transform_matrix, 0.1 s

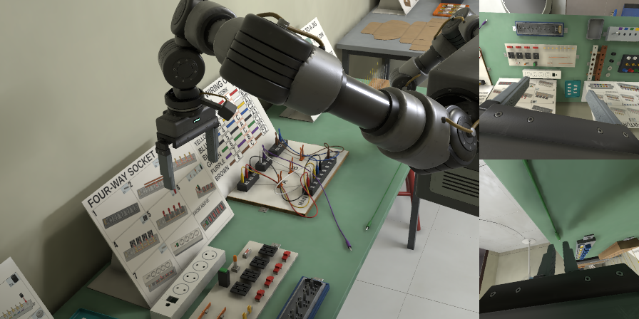R 470 -634 40, 13 -67 -73, 98 20 0, 15. L 450 470 429, 0 0 -100, 0 100 0, 110. Base. Camera -252 1170 998, 56 -67 -49, -78 -62 -5
right matrix: -0.145 0.980 0.134 0.470 0.714 0.197 -0.672 -0.634 -0.685 -0.002 -0.729 0.040; gripper: 0.015
left matrix: -1.000 0.000 -0.001 0.450 0.000 1.000 0.000 0.470 0.001 0.000 -1.000 0.429; gripper: 0.110
base: 0.000 0.000 0.000

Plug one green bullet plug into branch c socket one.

right matrix: -0.144 0.979 0.141 0.471 0.696 0.202 -0.689 -0.638 -0.703 -0.001 -0.711 0.025
left matrix: -1.000 0.000 0.000 0.450 0.000 1.000 0.000 0.470 0.000 0.000 -1.000 0.429
